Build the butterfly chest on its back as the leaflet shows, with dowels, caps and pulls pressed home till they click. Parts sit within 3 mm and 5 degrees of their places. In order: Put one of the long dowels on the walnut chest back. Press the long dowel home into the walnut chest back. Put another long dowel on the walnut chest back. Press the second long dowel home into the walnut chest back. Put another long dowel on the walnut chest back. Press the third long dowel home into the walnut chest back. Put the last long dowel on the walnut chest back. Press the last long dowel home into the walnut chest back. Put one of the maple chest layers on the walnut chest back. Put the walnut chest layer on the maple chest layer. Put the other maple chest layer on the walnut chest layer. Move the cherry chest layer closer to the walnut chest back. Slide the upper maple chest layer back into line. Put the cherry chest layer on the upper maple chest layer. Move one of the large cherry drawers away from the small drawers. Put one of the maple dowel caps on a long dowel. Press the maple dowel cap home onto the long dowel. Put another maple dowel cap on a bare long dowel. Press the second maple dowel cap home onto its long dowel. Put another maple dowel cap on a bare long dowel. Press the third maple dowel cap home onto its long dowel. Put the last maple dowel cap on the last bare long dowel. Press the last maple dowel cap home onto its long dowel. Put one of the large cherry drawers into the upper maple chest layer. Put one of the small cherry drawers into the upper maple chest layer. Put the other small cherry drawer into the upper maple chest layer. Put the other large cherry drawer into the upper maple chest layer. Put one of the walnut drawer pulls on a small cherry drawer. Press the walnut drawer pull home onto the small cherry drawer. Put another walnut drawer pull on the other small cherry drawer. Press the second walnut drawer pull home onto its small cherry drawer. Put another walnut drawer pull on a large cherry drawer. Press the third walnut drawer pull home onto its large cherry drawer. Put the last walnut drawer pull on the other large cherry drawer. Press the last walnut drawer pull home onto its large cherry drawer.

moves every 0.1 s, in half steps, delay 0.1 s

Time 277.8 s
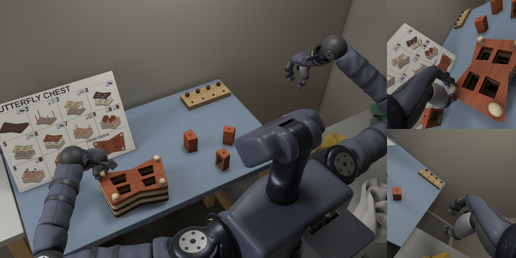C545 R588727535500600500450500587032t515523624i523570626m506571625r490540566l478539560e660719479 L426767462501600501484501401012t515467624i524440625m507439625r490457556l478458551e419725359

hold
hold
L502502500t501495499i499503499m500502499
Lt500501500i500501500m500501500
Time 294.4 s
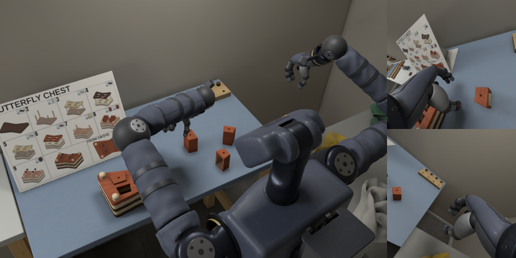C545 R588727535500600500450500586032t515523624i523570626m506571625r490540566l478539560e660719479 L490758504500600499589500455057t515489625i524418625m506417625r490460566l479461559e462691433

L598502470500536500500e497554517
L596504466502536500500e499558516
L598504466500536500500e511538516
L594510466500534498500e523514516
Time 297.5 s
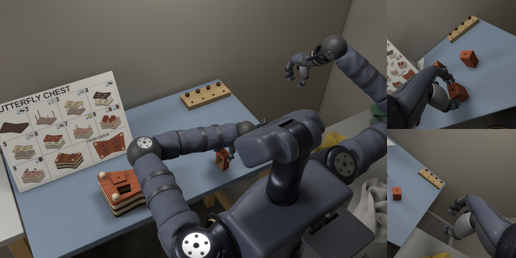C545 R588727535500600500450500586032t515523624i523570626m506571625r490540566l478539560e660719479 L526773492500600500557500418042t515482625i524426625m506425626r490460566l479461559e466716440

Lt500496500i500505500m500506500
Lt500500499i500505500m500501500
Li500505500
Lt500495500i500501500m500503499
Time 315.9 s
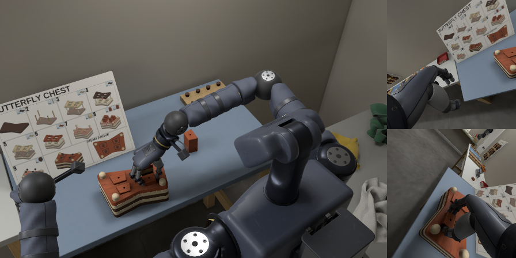C545 R464766459499600502409500459038t515518625i524570626m506572626r490543556l478542551e557707505 L405727404500600500566500425050t515486624i523421626m506420625r490459566l479461559e436715315

R502478500t500496500i500504500m500504500
R502468500498500498500t500496500i500508500m500506500r500498504l501498504
R500464500495500497500t500498500m500504500l500499503
R500476502r500498507l501498506
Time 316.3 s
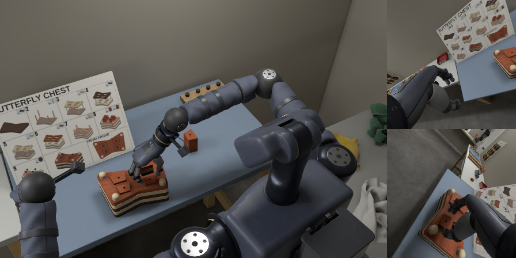C545 R465761459500600501409500459048t515514625i524577626m506578625r490542558l478541553e557705505 L405727404500600500566500425050t515486624i523421626m506420625r490459566l479461559e436715315

Rr500500504l500499503
Rt500501500r500500504l500500503
R500500500r500500502l500500502
R502500502500502500500t500497500i500504500m500504500r500499503l501499502
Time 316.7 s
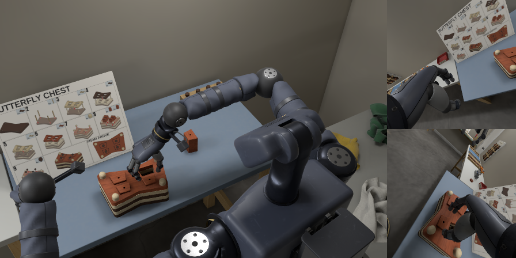C545 R465759459500600500409500459050t515514624i524579626m506579625r490541564l478540557e557705505 L405727404500600500566500425050t515486624i523421626m506420625r490459566l479461559e436715315

R523500514500516500500t500493500i500507500m500507500r500500502l501499502
R545498529500532500500r500500501e551468516
R565498540500544502500m500504500e568460517
R577498546500552500500e578464517
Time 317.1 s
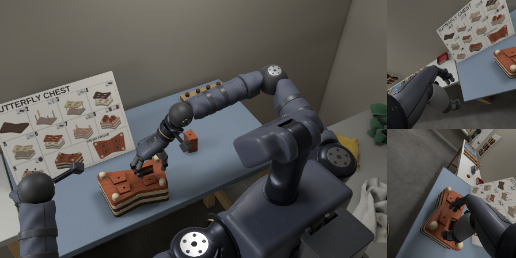C545 R471759464500600500403500474062t515508625i524586626m506586625r490541566l479539559e567700508 L405728404500600500566500425050t515486624i523421626m506420625r490459566l479461559e436715315

R577498550500556500500e575474514
R572498555500556500500e571484511
R563500563500556498500e564488508
R555500572500556498500e556492505
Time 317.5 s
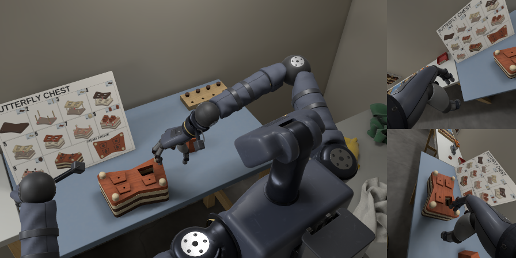C545 R487758475499600500401499515064t515507625i524586626m506587625r490541566l479539559e583696510 L405727404500600500566500425050t515486624i523421626m506420625r490459566l479461559e436715315

R544498580500556500500e545496503
R532498586500556500500e535498502
R521502588500556498500e516500501
R511502589500556498500e502498500
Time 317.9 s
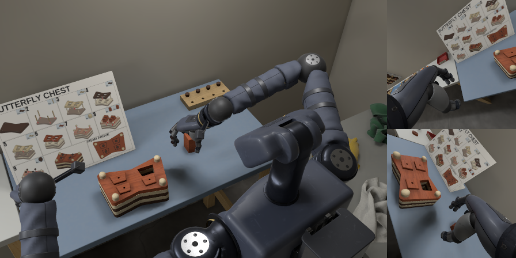C545 R496758492499600500416499554064t515507625i524586626m506587625r490541566l479539559e590696511 L405727404500600500566500425050t515486624i523421626m506420625r490459566l479461559e436715315

R507508588500556498500e490502500
R504516583502552500500e484506501
R504528562502544500500
R505534540502534500500
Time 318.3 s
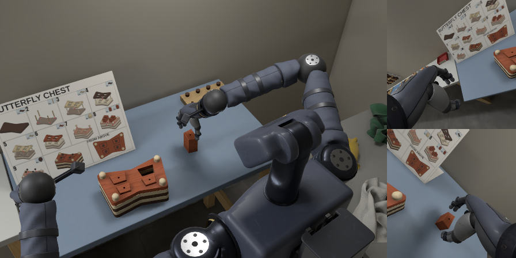C545 R497761511500600500444500583064t515507625i524586626m506587625r490541566l479539559e588697511 L405727404500600500566500425050t515486624i523421626m506420625r490459566l479461559e436716315

R501524518502520500500
hold
R500500500500500500500
hold
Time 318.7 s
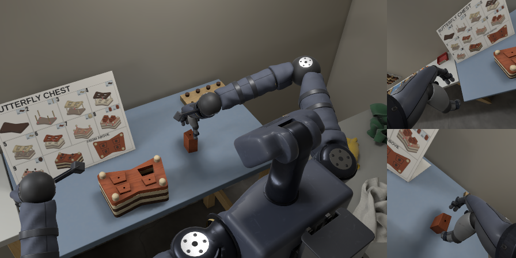C545 R497765514500600500454500589064t515507625i524586626m506587625r490541566l479539559e586699511 L405727404500600500566500425050t515486624i523421626m506420625r490459566l479461559e436716315

hold
hold
hold
R502516500
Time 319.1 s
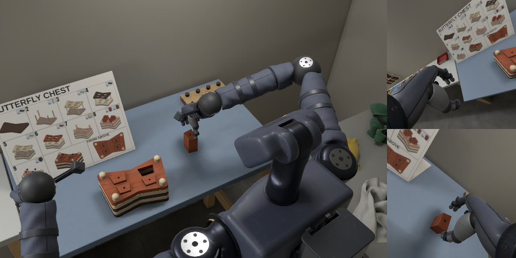C545 R497765514500600500454500589064t515507625i524586626m506587625r490541566l479539559e586699511 L405727404500600500566500425050t515486624i523421626m506420625r490459566l479461559e436716315

R502534502
R502538502
R500530500
R500516498
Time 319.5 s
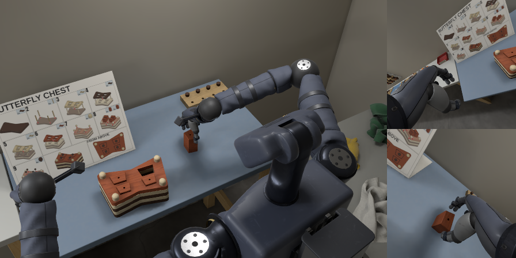C545 R498772514500600500454500589064t515507625i524586626m506587625r490541566l479539559e585702512 L405727404500600500566500425050t515486624i523421626m506420625r490459566l479461559e436716315

hold
hold
hold
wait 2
R500500500
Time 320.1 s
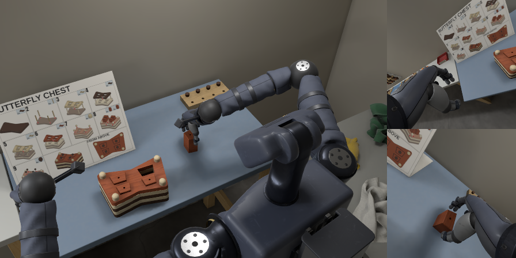C545 R498772514500600500454500589064t515507625i524586626m506587625r490541566l479539559e585703512 L405727404500600500566500425050t515486624i523421626m506420625r490459566l479461559e436716315

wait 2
Rt500505500i500496500m500495500
hold
Rt500505500i500496500m500495500
Rt500504500i500495500m500495500
Rt500504500m500495500
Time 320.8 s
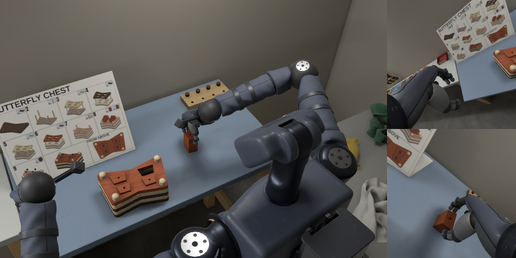C545 R498773514500600500454500589053t515513625i524581626m506581626r490541566l479539559e585703512 L405727404500600500566500425050t515486624i523421626m506420625r490459566l479461559e436716315

Rt500504500i500495500m500495500
Rt500504500i500495500m500494500
Rt500499500i500495500m500499500
Ri500494500
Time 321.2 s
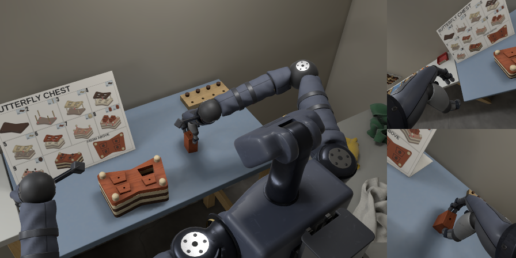C545 R498773514500600500454500589045t515515625i524575626m506576626r490541566l479539559e585703512 L405727404500600500566500425050t515486624i523421626m506420625r490459566l479461559e436716315

Ri500494500
Rt500502500i500499500m500498500
Rt500508499i500499499m500496499r500500499l500501499
Rt501514498i499497498m500494498r500500497l501500498
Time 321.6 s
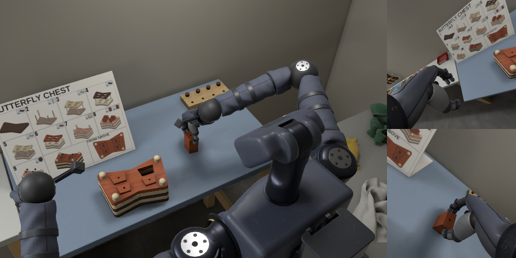C545 R498773514500600500454500589045t515514625i524573626m506575626r490541566l479539559e585703512 L405727404500600500566500425050t515486624i523421626m506420625r490459566l479461559e436716315

Rt501515498i499494499m500494498l501500497
Rt501513498r500500497l501500497
Ri500493499m500493498r500500497
Rr500500497l500500498
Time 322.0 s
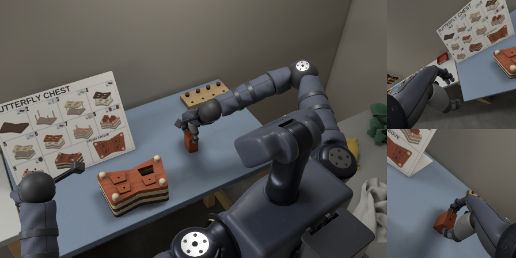C545 R498773514500600500454500589042t515516624i524572625m507575625r490540562l479539556e585703512 L405727404500600500566500425050t515486624i523421626m506420625r490459566l479461559e436716315

Rt500513498r500500497l500500498
hold
R500492500m499493499r500501497l500501498
R500482500e504484497
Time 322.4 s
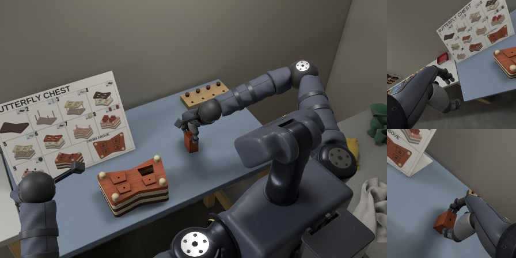C545 R498772514500600500454500589042t515516624i524572625m507575625r490541559l479539553e585703512 L405727404500600500566500425050t515486624i523421626m506420625r490459566l479461559e436716315

R502468489500490500500e510480496
R505458471500476500500t501513498r500501498l500501499e524474496
R509454446500462500500
R515458418500452500500
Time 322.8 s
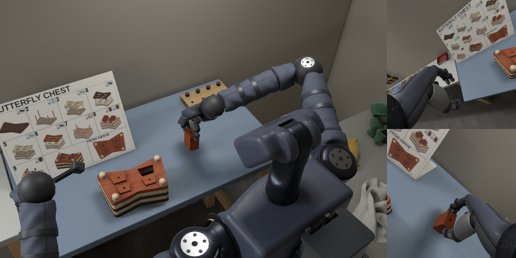C545 R498764508500600500440500580042t515516624i524572625m506575625r490542556l478541552e589697511 L405727404500600500566500425050t515486624i523421626m506420625r490459566l479461559e436715315

R516462402498446500500r499501499l500501499
R515466394498442500500e528482495
R503468396498442500500e509480494
R485466399498442500500e485482494
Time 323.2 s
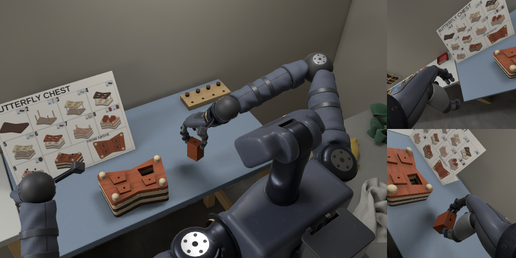C545 R501756486499600500413500549042t515516624i524572625m506575625r490543556l478542551e594694510 L405727404500600500566500425050t515486624i523421626m506420625r490459566l479461559e436715315

R457466412498442500500e461484494
R426466435498442500500e436488492
R404468461498442500500e424498492
R393470481498442500500
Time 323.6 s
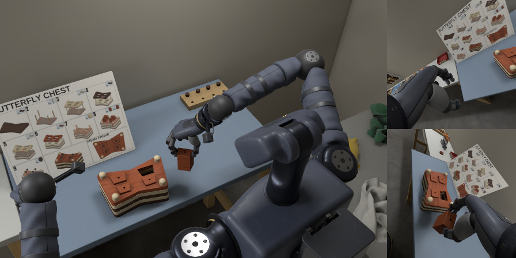C545 R487749472500600499400500508042t515516624i524572625m506575625r490543556l478542551e582691509 L405727404500600500566500425050t515486624i523421626m506420625r490459566l479461559e436715315

R393478493498444502500
R396486499498448502500
R413500500498454500500
R439518498500462500500
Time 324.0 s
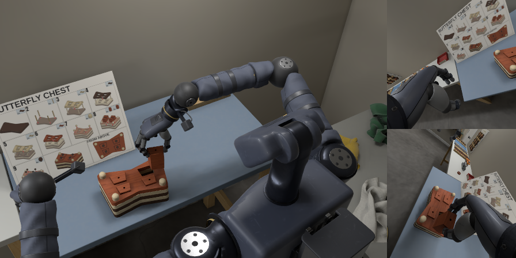C545 R466746470501600498405500470042t515516624i524572625m506575625r490543556l478542551e563699506 L405727404500600500566500425050t515486624i523421626m506420625r490459566l479461559e436715315

R465524500500476502500
hold
R500502502500498502500
hold
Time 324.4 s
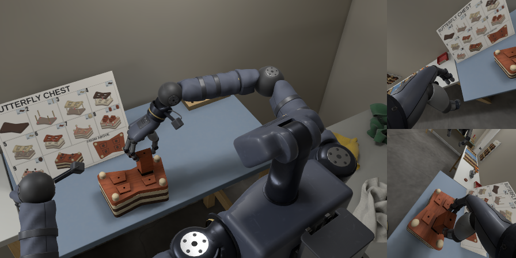C545 R461749470501600498409500459042t515516624i524572625m506575625r490543556l478542551e558704505 L405727404500600500566500425050t515486624i523421626m506420625r490459566l479461559e436715315

hold
hold
hold
hold
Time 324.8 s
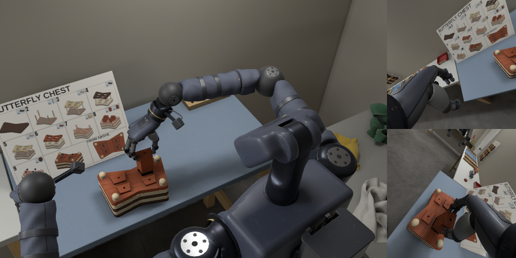C545 R461749471500600498409499459042t515516624i524572625m506575625r490543556l478542551e558704505 L405727404500600500566500425050t515486624i523421626m506420625r490459566l479461559e436715315

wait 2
R500512498504502501500
R502522498507502503500
R502522498
R502518500e504500501
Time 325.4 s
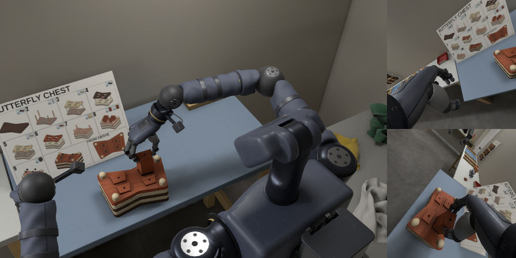C545 R461752470499600501408500460042t515516624i524572625m506575625r490543556l478542551e559705505 L405727404500600500566500425050t515486624i523421626m506420625r490459566l479461559e436715315

R502512500
hold
R500500500
hold
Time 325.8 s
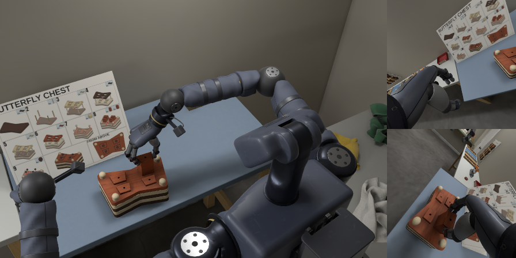C545 R461754470499600501408499460042t515516624i524572625m506575625r490543556l478542551e559704505 L405727404500600500566500425050t515486624i523421626m506420625r490459566l479461559e436715315

hold
R500510500
R500522500
R500534500
R500538500
